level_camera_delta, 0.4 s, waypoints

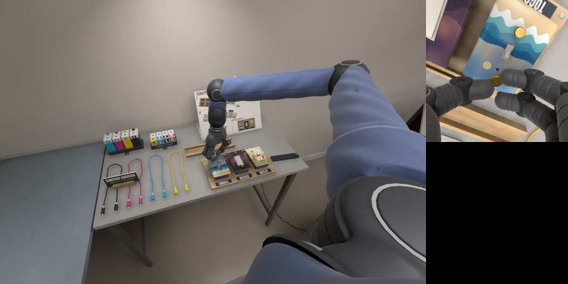R 13 689 626, -1 100 0, -75 -1 -66, 3, tips 0 -15 158, 15 12 161, -15 8 159. Base. Head -32 43. Camera 1638, 0 69 73, 100 0 0

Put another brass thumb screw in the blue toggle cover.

R498512500502498499497t500502499i500496498m500501500 B500500499
